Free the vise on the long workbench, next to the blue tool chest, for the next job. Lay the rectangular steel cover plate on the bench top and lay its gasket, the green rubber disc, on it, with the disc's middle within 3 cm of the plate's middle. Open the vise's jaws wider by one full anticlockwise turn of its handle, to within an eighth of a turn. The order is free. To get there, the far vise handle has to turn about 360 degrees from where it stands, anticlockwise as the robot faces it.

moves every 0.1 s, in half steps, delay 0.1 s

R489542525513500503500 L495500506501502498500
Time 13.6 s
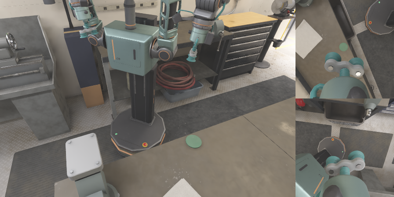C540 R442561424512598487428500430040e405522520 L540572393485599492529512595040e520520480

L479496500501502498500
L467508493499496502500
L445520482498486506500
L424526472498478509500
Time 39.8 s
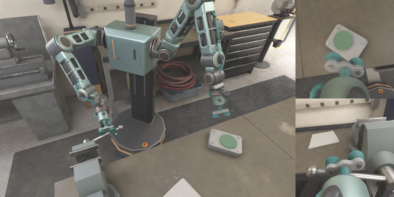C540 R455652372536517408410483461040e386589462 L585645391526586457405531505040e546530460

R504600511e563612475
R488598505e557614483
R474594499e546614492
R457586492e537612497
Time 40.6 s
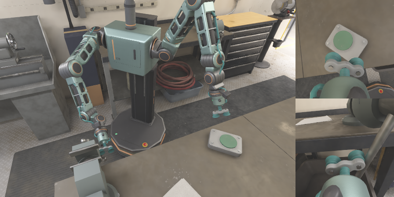C540 R447690370537517409410483460040e390620460 L585645391526586457405531505040e546530460

R476514498
R492506503
hold
hold
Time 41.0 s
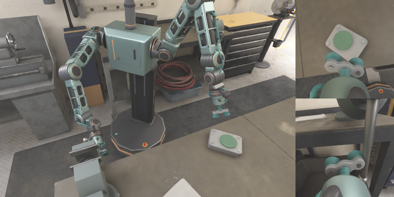C540 R440694368537517408410483461040e388624461 L585645391526586457405531505040e546530460

R502500507
R503500508
R515500513
R530498520
R544496532
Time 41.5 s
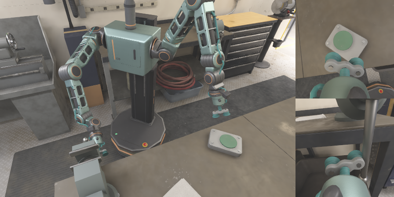C540 R441694368536517408409483461040e388624461 L585645391526586457405531505040e546530460

R546494548
R521494571
R490492589
R473484598495496496500e497486500
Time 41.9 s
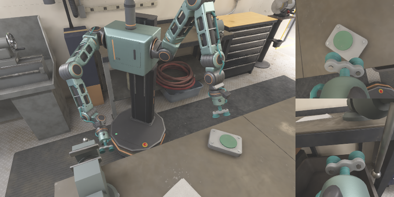C540 R447692376536517408409483461040e389620460 L585645391526586457405531505040e546530460

R473480598495496493500e501488498
R478480587495498490500
R483478572
R490482552
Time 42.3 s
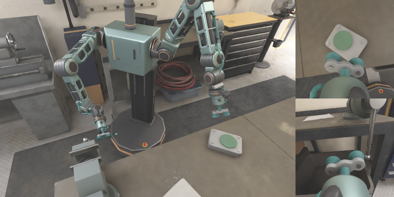C540 R441690392536518408409483461040e385616461 L585645391526586457405531505040e546530460

R495482533495498488500
R500484518
R502482513
hold
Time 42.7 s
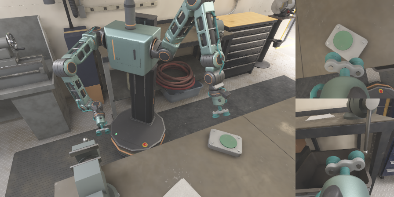C540 R438689400536518409410483461040e383617462 L585645391526586457405531505040e546530460

hold
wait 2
R504482511
hold
hold
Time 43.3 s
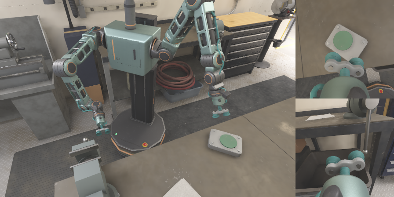C540 R438689401536518409410483461040e383617462 L585645391526586457405531505040e546530460

R505480510
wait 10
R505480510494498489500
hold
R505482510
hold
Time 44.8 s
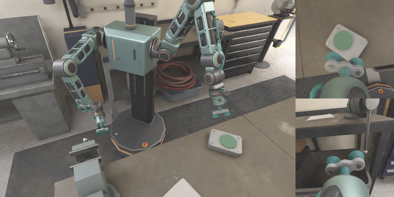C540 R438689401537517409410483461040e383617462 L585645391526586457405531505040e546530460

hold
hold
hold
hold
hold
hold
hold
hold
hold
hold
hold
hold
hold
hold
hold
hold
hold
hold
hold
hold
hold
hold
hold
hold
hold
hold
hold
hold
hold
R505480510
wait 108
done
